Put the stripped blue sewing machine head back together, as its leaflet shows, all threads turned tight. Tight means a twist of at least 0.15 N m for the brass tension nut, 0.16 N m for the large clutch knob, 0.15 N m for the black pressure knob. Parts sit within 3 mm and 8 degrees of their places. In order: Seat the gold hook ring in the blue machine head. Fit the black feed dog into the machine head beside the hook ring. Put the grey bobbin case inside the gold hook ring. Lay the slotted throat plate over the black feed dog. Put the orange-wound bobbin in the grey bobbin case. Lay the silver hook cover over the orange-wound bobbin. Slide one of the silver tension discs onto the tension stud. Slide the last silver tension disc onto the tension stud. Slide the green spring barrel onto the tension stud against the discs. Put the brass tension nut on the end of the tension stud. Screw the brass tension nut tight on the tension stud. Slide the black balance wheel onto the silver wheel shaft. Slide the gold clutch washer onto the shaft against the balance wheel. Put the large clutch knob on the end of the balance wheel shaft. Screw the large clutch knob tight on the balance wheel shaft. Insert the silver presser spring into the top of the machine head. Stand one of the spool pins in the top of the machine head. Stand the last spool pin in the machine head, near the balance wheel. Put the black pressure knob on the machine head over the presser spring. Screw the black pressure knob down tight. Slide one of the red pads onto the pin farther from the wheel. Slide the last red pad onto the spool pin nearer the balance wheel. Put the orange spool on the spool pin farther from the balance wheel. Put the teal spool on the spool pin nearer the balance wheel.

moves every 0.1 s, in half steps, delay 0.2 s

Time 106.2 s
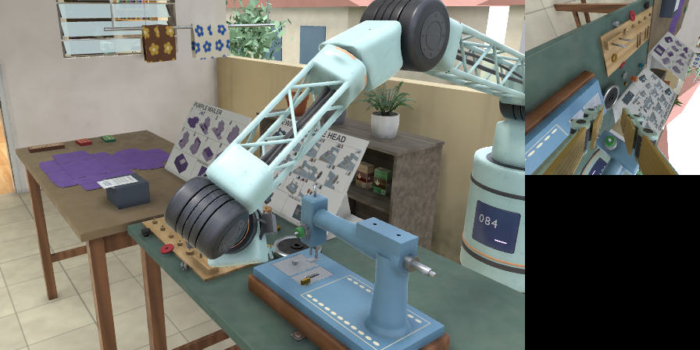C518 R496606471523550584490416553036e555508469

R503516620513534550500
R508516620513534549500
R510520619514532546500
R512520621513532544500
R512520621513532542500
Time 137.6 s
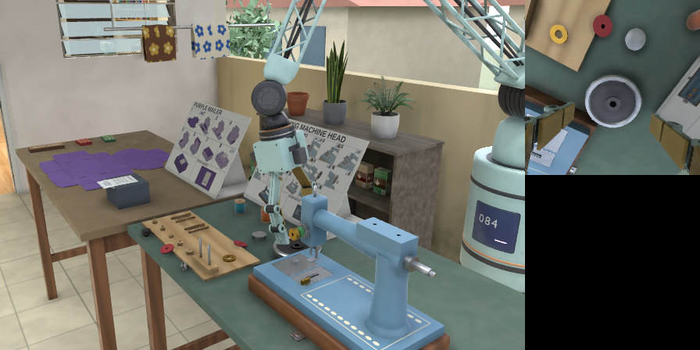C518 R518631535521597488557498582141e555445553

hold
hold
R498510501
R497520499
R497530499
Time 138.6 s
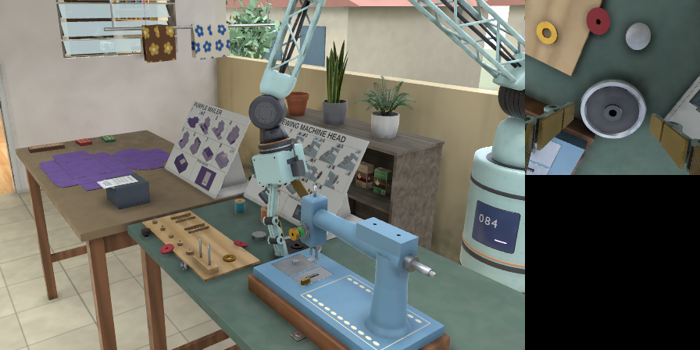C518 R517640535522596485558499581141e549452554

hold
R500502500
hold
hold
R500500500498500501469
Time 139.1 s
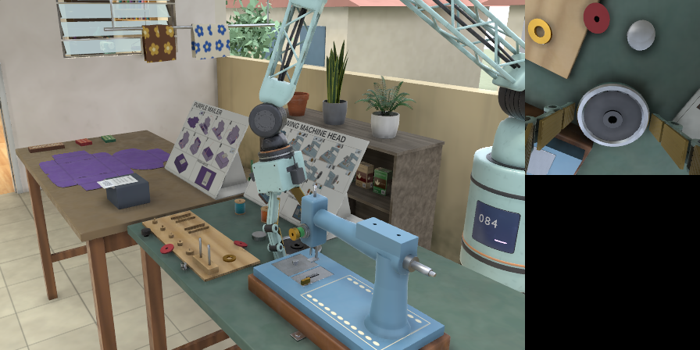C518 R517644535522596485558500581141e547455554

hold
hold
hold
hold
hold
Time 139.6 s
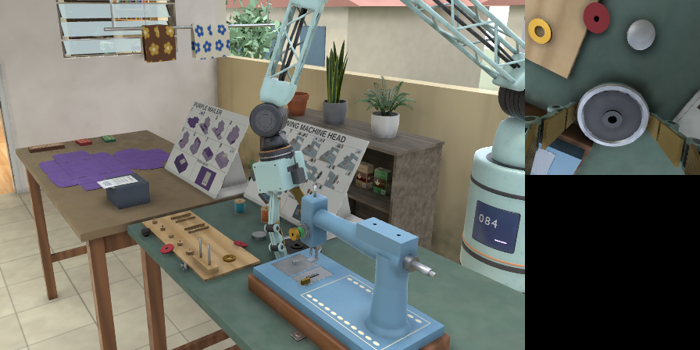C518 R517644535521596484558500581127e547454554

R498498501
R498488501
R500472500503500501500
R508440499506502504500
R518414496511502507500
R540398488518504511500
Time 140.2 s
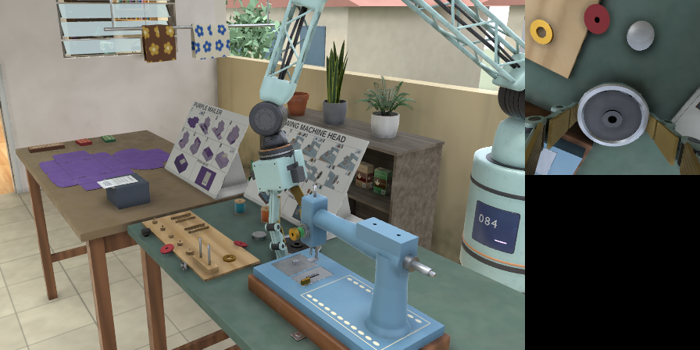C518 R517642535521597485558500581125e548453554

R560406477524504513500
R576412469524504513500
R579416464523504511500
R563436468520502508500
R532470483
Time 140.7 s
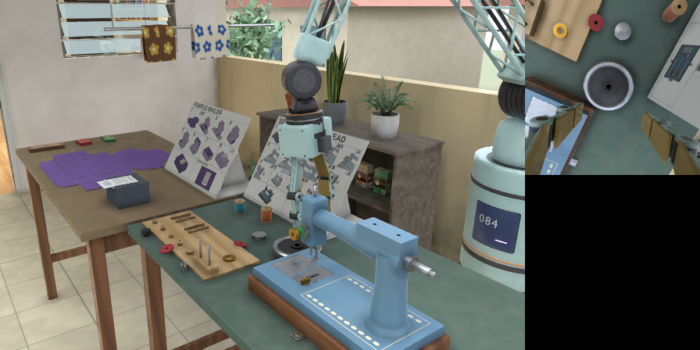C518 R529618532509600498562496579110e573429545

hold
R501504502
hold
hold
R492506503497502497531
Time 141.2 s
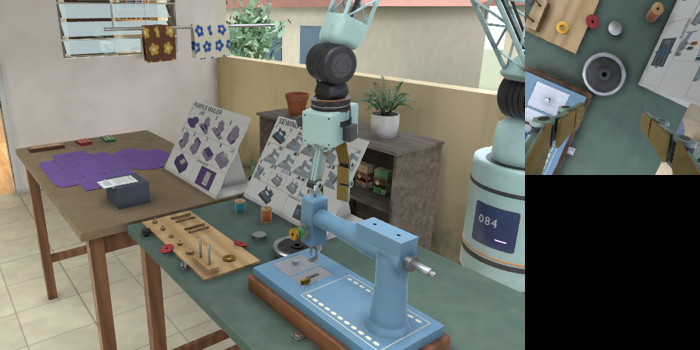C518 R537610528505600507563492577111e585421539

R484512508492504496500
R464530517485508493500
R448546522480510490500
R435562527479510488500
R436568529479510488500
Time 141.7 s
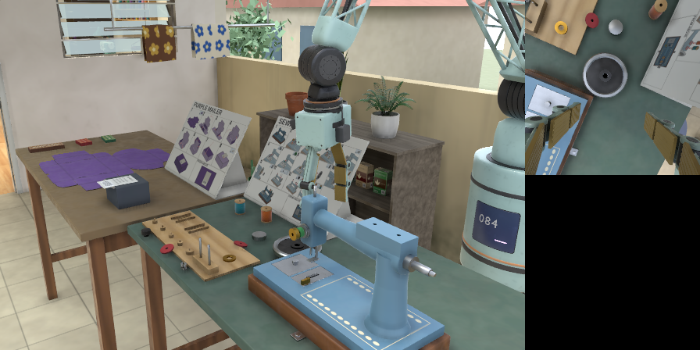C518 R535612528507600503564493577123e579424543

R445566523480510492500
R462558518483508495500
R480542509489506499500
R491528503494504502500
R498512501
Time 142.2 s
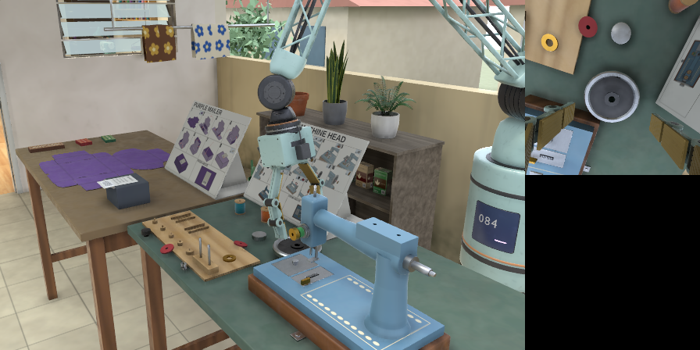C518 R519629535519597484570498571141e557442555

hold
hold
R498510501
R498522501
R498530501
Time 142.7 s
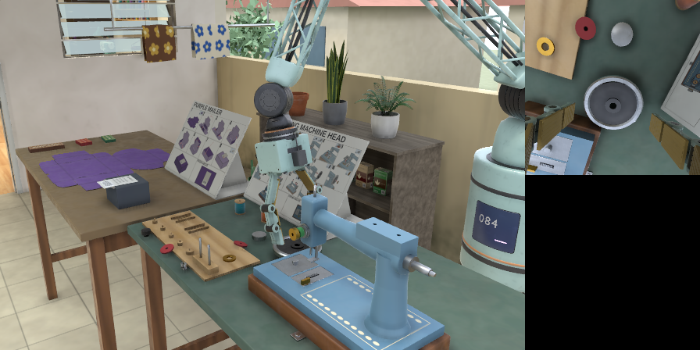C518 R518632535518597481572500570142e554445557

R498530501500500500500
R498532501
R500532500
R502524499
R500520500
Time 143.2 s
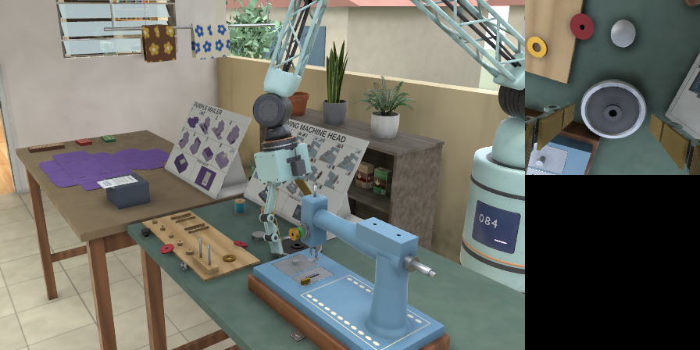C518 R517640536518596481571500570141e550450556

hold
R500504500
hold
hold
R500500500500500500469
